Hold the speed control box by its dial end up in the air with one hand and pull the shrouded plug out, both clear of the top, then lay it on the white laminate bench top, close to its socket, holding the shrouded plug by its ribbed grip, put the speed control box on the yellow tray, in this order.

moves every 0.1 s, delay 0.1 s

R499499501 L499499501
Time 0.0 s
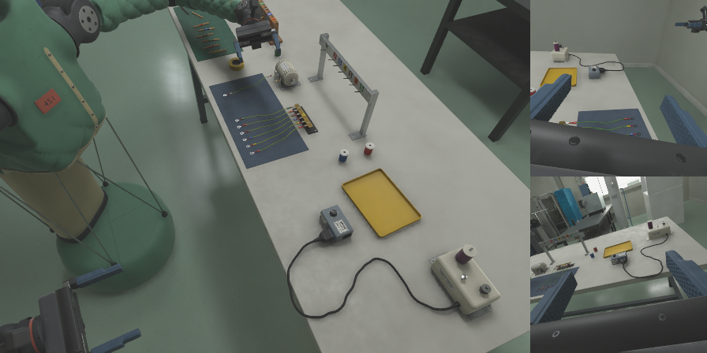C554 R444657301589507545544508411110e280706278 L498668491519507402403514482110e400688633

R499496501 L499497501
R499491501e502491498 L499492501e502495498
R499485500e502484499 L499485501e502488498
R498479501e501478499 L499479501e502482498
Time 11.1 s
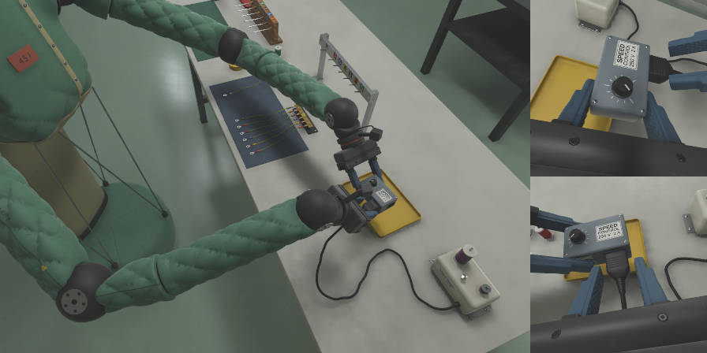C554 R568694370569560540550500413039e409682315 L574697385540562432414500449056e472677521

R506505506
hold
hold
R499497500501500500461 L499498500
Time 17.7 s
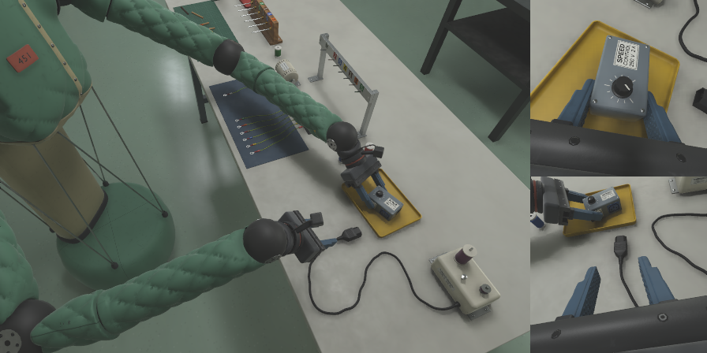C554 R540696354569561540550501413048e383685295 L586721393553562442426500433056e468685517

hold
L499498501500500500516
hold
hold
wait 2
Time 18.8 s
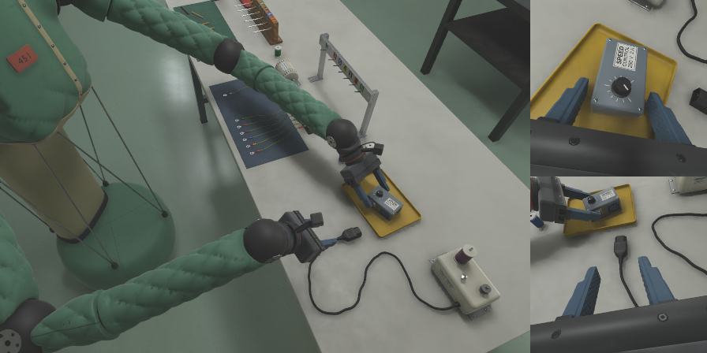C554 R540696354569561540550501413048e383685296 L585718394553562442426500433072e468685519

L482460521
L482460520
L484466517
L487472514
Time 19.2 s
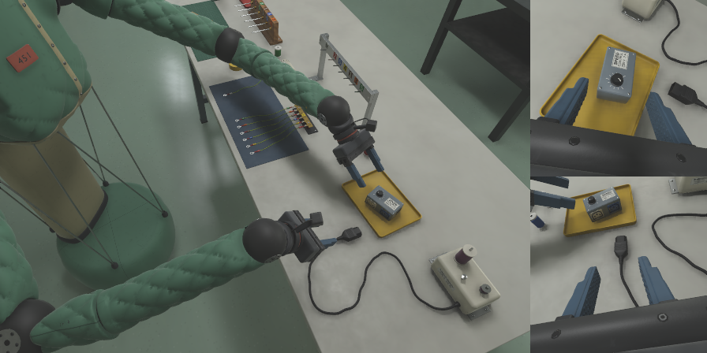C554 R540695354569561540550501413048e383685295 L577703402553562442426500432072e468682532

L491481510
hold
R499498501
L499499501
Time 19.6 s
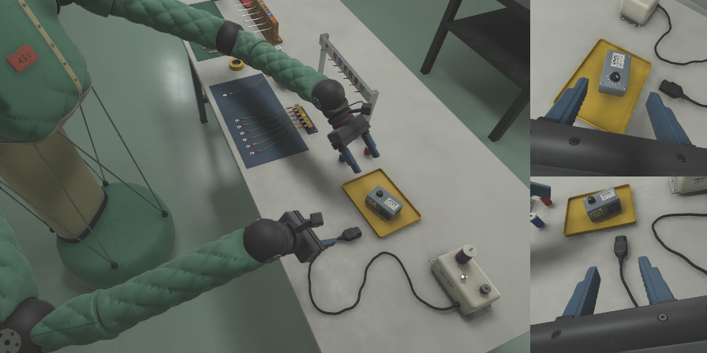C554 R540696354569561540550501413048e383685295 L574695406553562442426500433072e468681537

hold
L499498502
hold
hold
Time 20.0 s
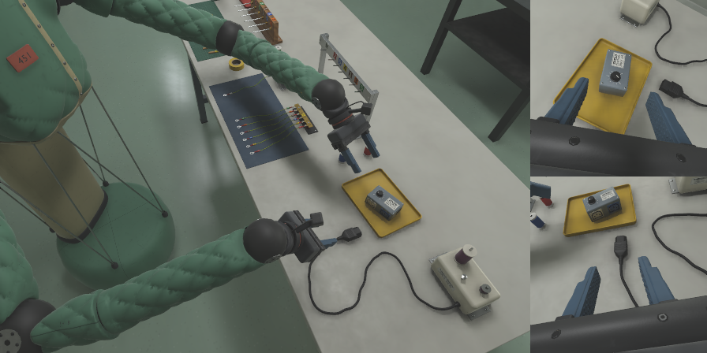C554 R540696354569561540550501413048e383685295 L574695406553562442426500433072e468681538

hold
hold
hold
R499498502
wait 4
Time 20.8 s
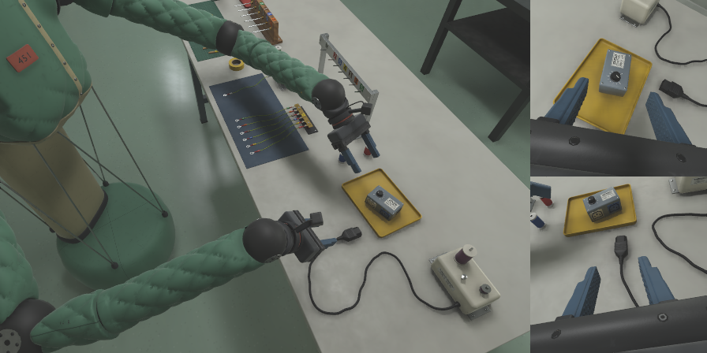C554 R540696354569561540550501413048e383685295 L574695406553562442426500433072e468680538

hold
hold
hold
hold
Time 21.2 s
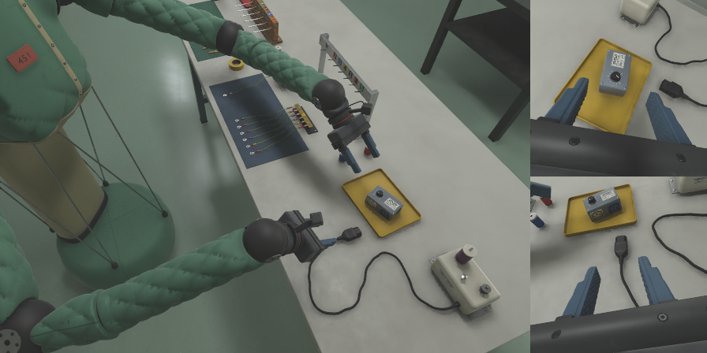C554 R540696354569561540550501413048e383685295 L574695406553562442426500433072e468680538

done
